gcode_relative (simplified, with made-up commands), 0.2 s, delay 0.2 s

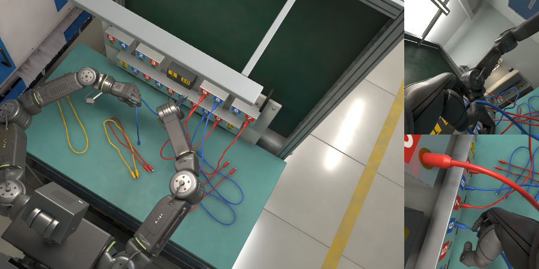R 695 -24 187, 60 58 -55, -5 -66 -75, 14, tips 14 21 90, 14 58 92, 5 37 63, -9 34 56, -18 32 50. L 567 55 306, 10 -73 -68, -14 67 -73, 0, tips 15 -30 91, 16 -43 92, 6 -38 53, -9 -36 47, -18 -35 42. Base. Camera 16 -312 1710, 38 8 -92, 49 -86 13

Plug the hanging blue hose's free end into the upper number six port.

T1 G91 G1 X-29.3 Y-1.3 Z1.0 A9.7 B7.9 C-6.2 S13.6
T2 G91 G1 X-3.2 Y-0.6 Z1.9
